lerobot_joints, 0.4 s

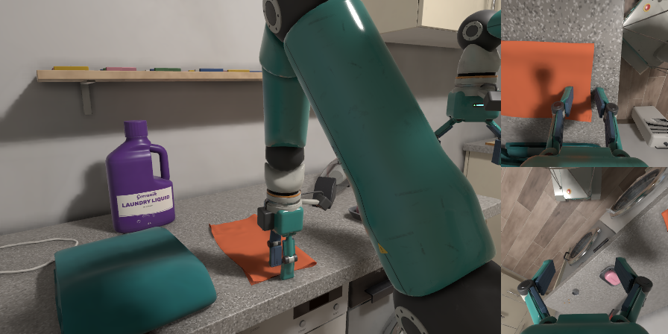R joints -43 37 72 -15 85 46, 433 64 213, 0 0 -100, 0 100 0, 96. L joints 29 7 126 -30 37 119, 342 402 16, 5 4 -100, -81 -58 -7, 38. Torso joints 542. Camera -257 321 356, 95 22 -22, 22 -98 -2
{"right_j1.pos": -42.9, "right_j2.pos": 36.7, "right_j3.pos": 72.5, "right_j4.pos": -14.6, "right_j5.pos": 84.9, "right_j6.pos": 46.0, "right_grip.pos": 100, "left_j1.pos": 29.3, "left_j2.pos": 7.3, "left_j3.pos": 125.9, "left_j4.pos": -30.4, "left_j5.pos": 36.8, "left_j6.pos": 118.9, "left_grip.pos": 40, "t1.pos": 542.3}

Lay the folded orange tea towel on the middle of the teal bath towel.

{"right_j1.pos": -42.9, "right_j2.pos": 37.1, "right_j3.pos": 71.9, "right_j4.pos": -14.6, "right_j5.pos": 85.2, "right_j6.pos": 46.0, "right_grip.pos": 100, "left_j1.pos": 29.9, "left_j2.pos": 8.3, "left_j3.pos": 124.8, "left_j4.pos": -30.0, "left_j5.pos": 36.4, "left_j6.pos": 118.1, "left_grip.pos": 13, "t1.pos": 541.7}
